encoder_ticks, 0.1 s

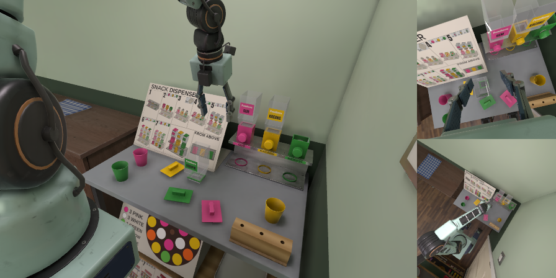R joints -34 19 -44 118 32 30 -31, 533 -27 271, 36 0 -93, 0 -100 0, 76. Torso joints 389. Base. Camera -32 -270 506, 80 37 -48, 45 -89 5
1659,2265,1546,3390,2407,2394,1698,76,389,0,0,2048

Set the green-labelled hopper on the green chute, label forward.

1636,2273,1593,3473,2444,2298,1704,76,389,0,0,2048
